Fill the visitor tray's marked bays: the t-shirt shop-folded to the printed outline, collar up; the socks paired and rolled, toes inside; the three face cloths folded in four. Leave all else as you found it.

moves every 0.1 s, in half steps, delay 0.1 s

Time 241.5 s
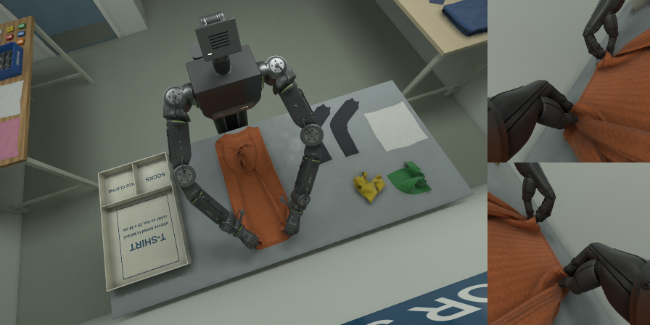C570 R498790252525595481576469443000t512528605i518540605m504542606r490539602l476540592e424713315 L537790264491595470528531591000t513468605i518456606m503456606r489462602l476460592e560714359

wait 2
Rt507543473i496476485 Lt507457472m501514492
Rt505532483i498487493m500495496r499507501l498506502 Lt504469483i499515492m500506495r499493501l498494502
Rt501506497i500511501m500511499r499517501l498520502 Lt501497497i500493499m500488499r498480501l498480502
Rt500484500i500527502m500521500r499524501l500526501 Lt500520500i501478499m500481499r500472500l500474500
Rt500478500i499525500m500525499r500523499l502524498 Lt501525500m501478499r501477499l502478499
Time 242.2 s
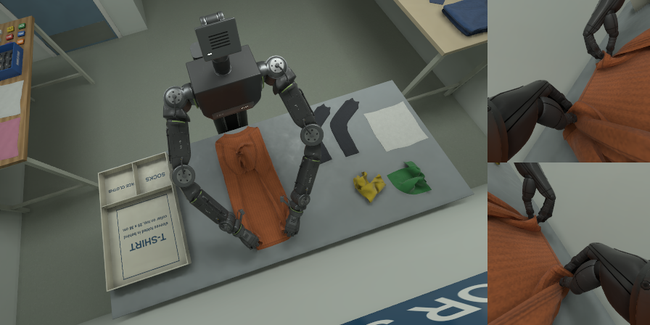C570 R498789252525595481576469443002t513532603i518545606m503548605r489549603l474551594e424713315 L537790264491595470528531591003t512467603i516452606m503450605r488450603l474449594e560714359

Rt500476501i499521499r501514499 Lt500526500i501479499l502489499
Rt500490500i500508499m500508500r501508499 Lt500511500i500491500m500493500r501495499l502493499
Lt500502500i500497500
Rt500501500i500499500 Lr500499500
Lt500498500
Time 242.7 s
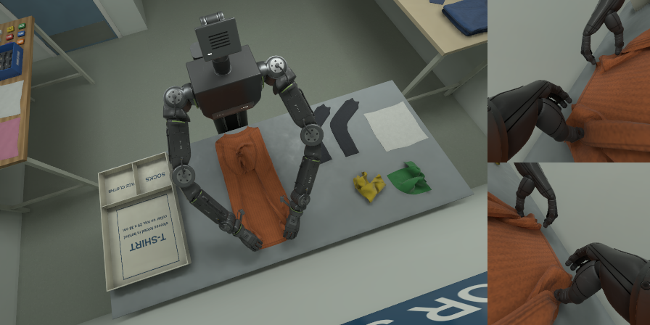C570 R498789252525595481576469443046t512510604i518569606m503569606r489568602l476570591e424713315 L537790264491595470528531591046t513490604i518431605m503432605r489432602l477430592e560714359

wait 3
R499486506502504502500 L498484504502498500500
R499472506502506504500 L498470504504494500500
R499458506505510506500 L501456506506490499500
R497450506505514506500 L501452508508484497500
R493450507507522507500e475482494 L503450510510478497500
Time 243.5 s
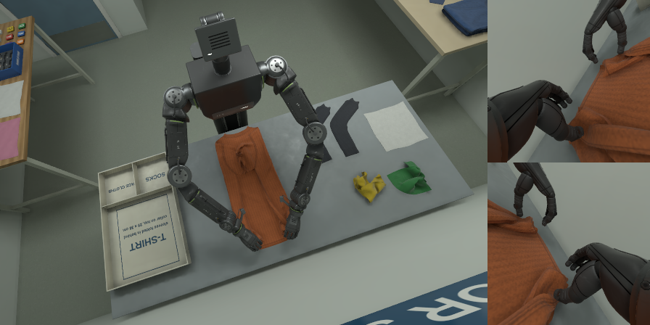C570 R498785252522596482574472439045t513510604i517568605m503568606r489569602l476570591e421712314 L537785264493596472524529593046t513490604i518431605m503432605r489432602l477430592e563711359

R484452506509528507500 L509454513512472499500
R474456501509534507500 L520456518514468499500e520468504
R464460498509536507500 L530462521514466499500e521470506
R455470494509534507500 L539470524512466499500e521474508
R451478495509530507500 L543478524510468501500
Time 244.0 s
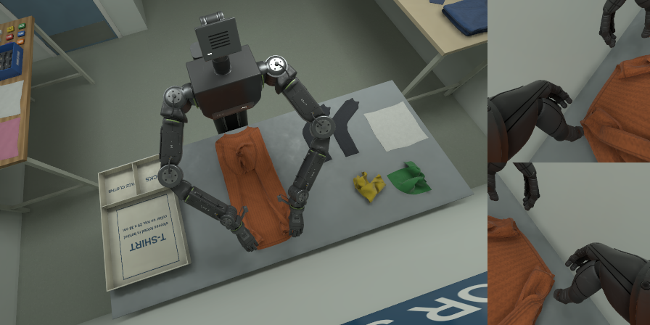C570 R493775252513598484559480422045t513510604i517568605m503568606r489569602l476570591e414708314 L541776267499598480503520598045t513490604i518431605m503432605r489432602l477430592e569704361

R455486494509526505500 L540486522508474501500
R461492496507520505500 L534492519508480499500
R476496498 L521496514506488499500
hold
R496498500500502500500
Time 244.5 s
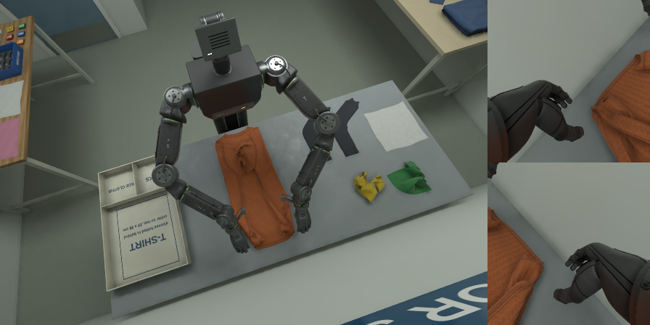C570 R484773251507599488547486413045t513510604i517568605m503568606r489569602l476570591e410706314 L549773271502599486487514598045t513490604i518431605m503432605r489432602l477430592e573701363

hold
R500498502
hold
hold
hold
R500498502 L498498500
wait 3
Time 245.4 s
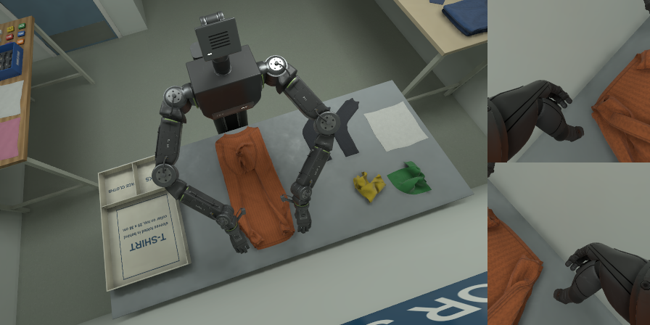C570 R484773250507599488546486412045t513510604i517568605m503568606r489569602l476570591e410706314 L549773271502599486487514598045t513490604i518431605m503432605r489432602l477430592e573701363

R508500499t500497500i500503500m500502500r500503500l501503500 L496500498t500503500i500498500m500497500r500497500l500497500
R518504498502498502500i500504500m500503500l501501501 L491502491i500497500r500496500
R530508497t500497500r500503500 L486506483502502500500t500503500m500497500
R538510494504496502500l500501500 L484510477504504500500
R542514494504496504500 L480516476506504499500
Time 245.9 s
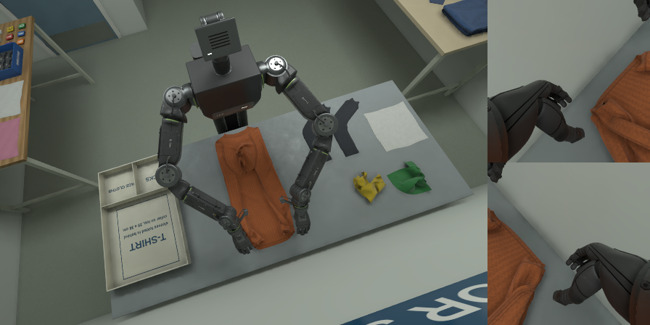C570 R488774250506599489547487413051t512508604i517572605m503571606r489572602l477572592e413707313 L547774269502599487487513598051t512492604i518429605m503429605r489428602l477427592e571702362

R543518492504496504500 L479518474506504501500
R542522494504494504500l500501500 L480522476506504501500
R538524494504494504500 L482522478504506500500
R532526495504494504500 L484526481504506500500
R526528497504496502500 L486526483504504500500
